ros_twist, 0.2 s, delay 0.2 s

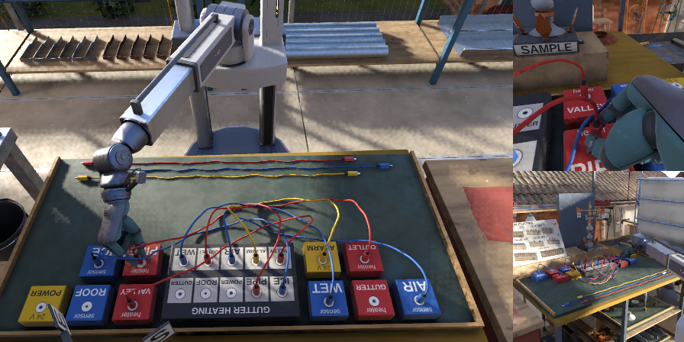R 890 -217 80, 36 49 -79, 85 -53 6, 0, tips 16 43 121, 16 66 122, 7 32 70, -8 29 64, -17 31 56. Base. Camera 1295 37 849, -64 3 -77, 6 100 0

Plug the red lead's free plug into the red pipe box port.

twist: {linear: {x: -0.002, y: 0.007, z: -0.016}, angular: {x: -0.26, y: -0.03, z: 0.00}}
gripper: {position: 0.000}
thumb: {thumb_x: -0.004, thumb_y: -0.020, thumb_z: 0.012}
index: {index_x: -0.002, index_y: 0.023, index_z: 0.009}
middle: {middle_x: 0.000, middle_y: 0.000, middle_z: 0.000}
ring: {ring_x: 0.000, ring_y: 0.000, ring_z: 0.000}
little: {little_x: 0.000, little_y: 0.000, little_z: 0.000}
cmd_vel: {linear: {x: 0.000, y: 0.000}, angular: {z: 0.00}}
